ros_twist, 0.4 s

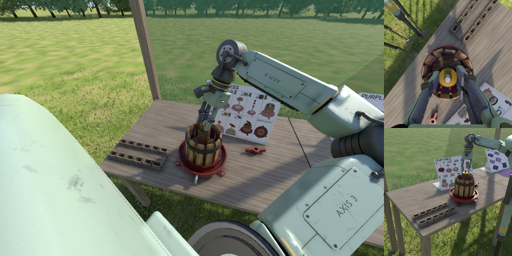R 550 249 1012, -23 14 -96, 48 88 1, 37. Base. Camera 220 51 1351, 56 45 -69, 62 -78 0

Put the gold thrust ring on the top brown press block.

twist: {linear: {x: 0.000, y: 0.000, z: -0.001}, angular: {x: 0.00, y: 0.00, z: 0.00}}
gripper: {position: 0.068}
cmd_vel: {linear: {x: 0.000, y: 0.000}, angular: {z: 0.000}}
